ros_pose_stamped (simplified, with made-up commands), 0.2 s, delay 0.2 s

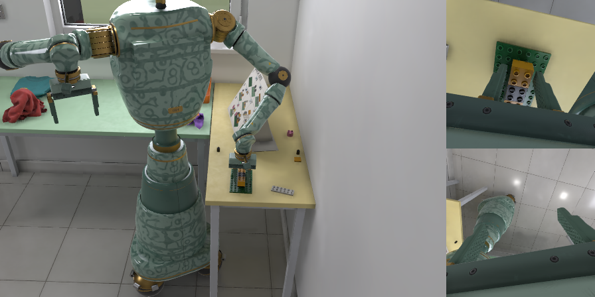R 361 -391 527, 1 0 -100, 0 -100 0, 110. L 315 222 51, -1 0 -100, -47 -88 0, 42. Base. Camera 1621 -495 1233, -74 36 -57, 42 91 2
right_pose: {position: {x: 0.3613, y: -0.3909, z: 0.5274}, orientation: {x: -1.000, y: -0.001, z: -0.003, w: 0.002}}
right_gripper: {position: 0.1100}
left_pose: {position: {x: 0.3154, y: 0.2219, z: 0.0515}, orientation: {x: -0.970, y: 0.244, z: 0.003, w: 0.001}}
left_gripper: {position: 0.0424}
base: {forward: 0.0000, left: 0.0000, turn_left: 0.000}

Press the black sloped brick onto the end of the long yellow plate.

right_pose: {position: {x: 0.3612, y: -0.3908, z: 0.5274}, orientation: {x: -1.000, y: -0.001, z: -0.003, w: 0.003}}
left_pose: {position: {x: 0.3086, y: 0.2250, z: 0.0747}, orientation: {x: -0.979, y: 0.203, z: 0.004, w: 0.001}}
base: {forward: 0.0000, left: 0.0001, turn_left: 0.000}
